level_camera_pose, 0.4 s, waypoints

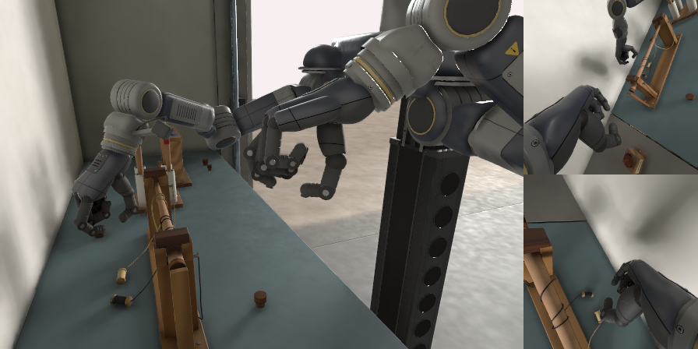R -267 292 548, 8 99 8, -61 11 -78, 15, tips 17 26 107, 17 68 108, 6 44 74, -10 40 66, -22 39 60. L 27 149 357, -20 97 -13, 95 16 -27, 15, tips 17 -26 106, 17 -68 108, 6 -43 74, -10 -40 66, -22 -39 60. Base. Camera 449, 0 33 94, 100 0 0
R433573387508599508439511422015t500500500i500500500m500500500r500500500l500500500 L507537339480597487595516473015t500500500i500500500m500500500r500500500l500500500 B500500500

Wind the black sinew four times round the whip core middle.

R431604386516598513442519421016m500500499l500500499 Lt500501500i500499500m500501499
